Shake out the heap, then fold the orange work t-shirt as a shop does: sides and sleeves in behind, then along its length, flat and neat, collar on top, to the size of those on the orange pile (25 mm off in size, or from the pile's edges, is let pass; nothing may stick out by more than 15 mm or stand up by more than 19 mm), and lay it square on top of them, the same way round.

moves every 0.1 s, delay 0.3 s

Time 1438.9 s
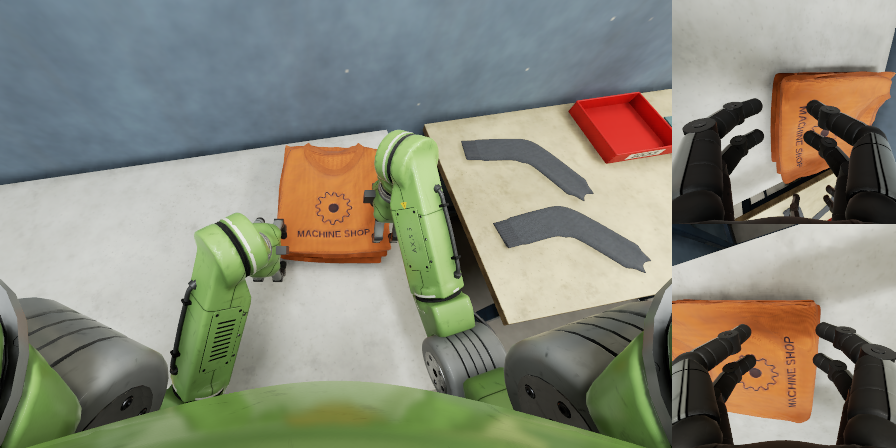C564 R526653327500599515499515401066t518459647i518541647m482541647r482459647e547623251 L467648307501593537500463593043t519530647i518470647m482470647r482530647e442630223 E500563

R502494473508500500500
R502493472508500500500
R501493474507500500500
R501496484504500500500
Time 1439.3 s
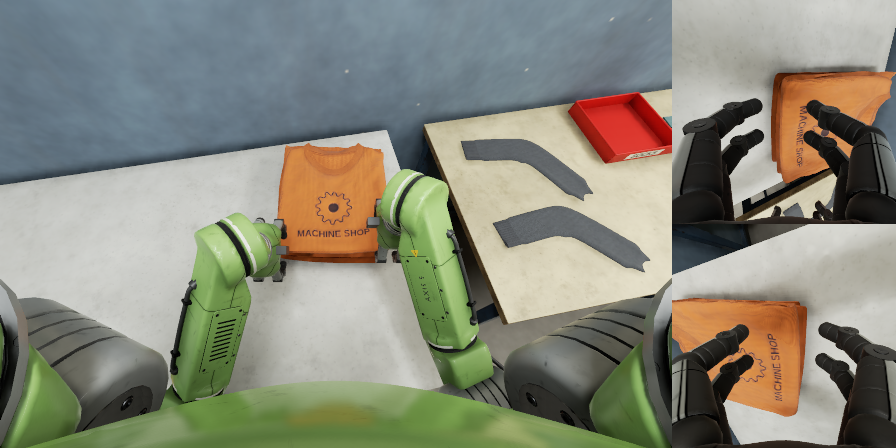C564 R527650317501596528499528404069t518457647i518543646m482543647r482457647e552626236 L467648307501593537500463593043t519530647i518470647m482470647r482530647e442631224 E500563

R501499494
R500501500500500500500
hold
hold
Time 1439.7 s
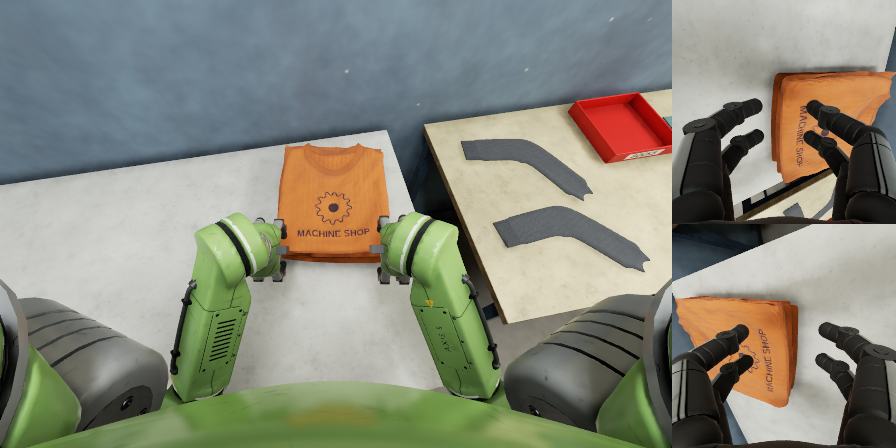C563 R527648308501593537499537407069t518457647i518543646m482543647r482457647e559626225 L467648308501593537500463593043t519530647i518470647m482470647r482530647e442631224 E500563

R503499499t500497500i500502500m500502500r500498500 L498499499t500503500i500497500m500497500r500502500
R506498498i500503500m500503500r500497500 L495499499
R507498498t500496500i500504500m500504500r500496500 L494498499t500505500i500494500m500494500r500505500
R507499499t500498500 L493498499t500502500i500498500m500498500r500503500
